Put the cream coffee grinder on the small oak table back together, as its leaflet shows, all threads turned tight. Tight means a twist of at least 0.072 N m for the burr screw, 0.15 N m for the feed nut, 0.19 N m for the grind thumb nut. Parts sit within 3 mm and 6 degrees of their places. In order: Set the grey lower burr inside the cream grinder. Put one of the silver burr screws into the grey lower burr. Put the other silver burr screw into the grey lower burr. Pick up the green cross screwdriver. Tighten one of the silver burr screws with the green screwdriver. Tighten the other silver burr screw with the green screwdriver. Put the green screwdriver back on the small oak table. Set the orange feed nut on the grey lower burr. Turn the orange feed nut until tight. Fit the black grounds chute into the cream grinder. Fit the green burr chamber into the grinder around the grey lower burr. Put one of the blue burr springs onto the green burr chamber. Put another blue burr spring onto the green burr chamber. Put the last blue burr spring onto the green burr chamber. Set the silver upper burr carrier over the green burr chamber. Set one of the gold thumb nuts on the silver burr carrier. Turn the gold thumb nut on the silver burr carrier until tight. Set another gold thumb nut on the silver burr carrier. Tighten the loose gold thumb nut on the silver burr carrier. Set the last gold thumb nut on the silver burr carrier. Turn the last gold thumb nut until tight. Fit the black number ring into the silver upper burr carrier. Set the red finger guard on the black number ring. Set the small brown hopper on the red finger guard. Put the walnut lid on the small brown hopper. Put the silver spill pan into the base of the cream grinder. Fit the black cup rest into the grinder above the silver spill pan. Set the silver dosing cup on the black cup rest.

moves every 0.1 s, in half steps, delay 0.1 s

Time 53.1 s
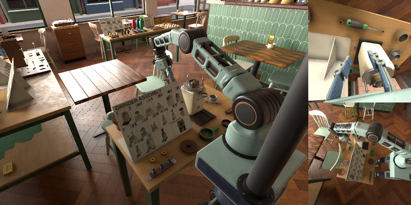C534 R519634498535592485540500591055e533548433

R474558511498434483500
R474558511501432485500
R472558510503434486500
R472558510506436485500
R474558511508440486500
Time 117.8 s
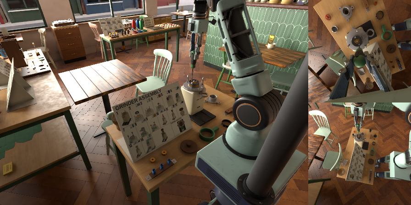C534 R549580489497600500529501404032e547503402

R498504499499606502500e472510496
R497504501499602502500
R497504501498582499500
R498502499498556499500
R499496497499530502500
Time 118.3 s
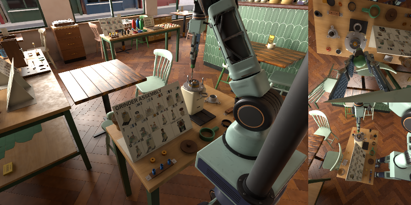C534 R549580489497600502445500416032e541505401

R499488497499508502500
R498488499497482501500
R502494501500458500500
R502498501500430500500
R501498498500406500500
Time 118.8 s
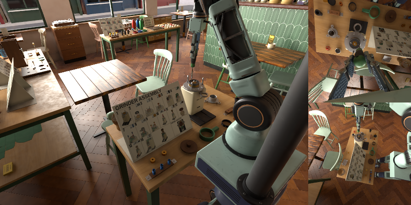C534 R549578489497600501458500409032e541505401

R500500500500396500500
R502500501500396500500
R503498499500396500500
R503498499500396500500
R500500500500394500500
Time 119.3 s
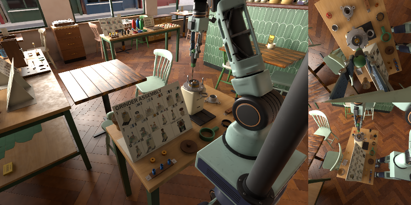C534 R549578489498600499553500415032e547503402

R499500502500396500500
R500500500500396500500
R500500500500396500500e509496500
R500500500500394500500
R500500500500394500500
